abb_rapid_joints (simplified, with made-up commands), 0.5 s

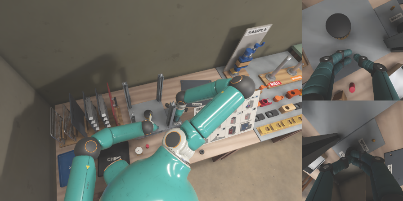R joints 73 124 -110 133 78 -43 87, 186 -480 95, 1 -1 -100, 50 -87 1, 0, tips 0 -4 141, 12 3 143, -12 4 143. L joints 114 -17 -101 73 -105 45 -26, 267 -331 81, 21 -37 -91, -87 -49 0, 4, tips 0 11 145, 12 -10 147, -12 -10 147. Torso joints 472. Base. Camera -19 -18 1109, 34 -37 -86, -73 -68 1
T_ROB_R: MoveAbsJ [72.8,123.9,-109.7,133.3,78.4,-42.7,86.7], v10, fine, tool0;
T_ROB_R: g_MoveTo 0.0;
T_ROB_R: Set_thumb [0.0,-4.1,141.1];
T_ROB_R: Set_index [11.5,3.5,142.9];
T_ROB_R: Set_middle [-11.5,3.6,142.9];
T_ROB_L: MoveAbsJ [113.9,-16.6,-101.3,72.7,-105.0,45.5,-25.7], v10, fine, tool0;
T_ROB_L: g_MoveTo 3.5;
T_ROB_L: Set_thumb [0.0,10.7,145.3];
T_ROB_L: Set_index [11.5,-10.0,146.8];
T_ROB_L: Set_middle [-11.5,-9.9,146.7];
Set_torso [471.7];
Set_base [0.0,0.0,0.0];

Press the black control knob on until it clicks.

T_ROB_R: MoveAbsJ [72.9,125.1,-108.6,133.8,79.9,-43.8,85.3], v20, fine, tool0;
T_ROB_R: Set_thumb [0.0,-5.9,142.1];
T_ROB_R: Set_index [11.5,6.1,144.4];
T_ROB_R: Set_middle [-11.5,6.2,144.4];
T_ROB_L: MoveAbsJ [115.0,-15.7,-100.1,73.9,-104.5,46.2,-25.6], v30, fine, tool0;
T_ROB_L: g_MoveTo 4.2;
T_ROB_L: Set_thumb [0.0,11.0,145.4];
T_ROB_L: Set_index [11.5,-10.4,146.7];
T_ROB_L: Set_middle [-11.5,-10.4,146.7];
Set_base [-0.2,-0.1,0.0];
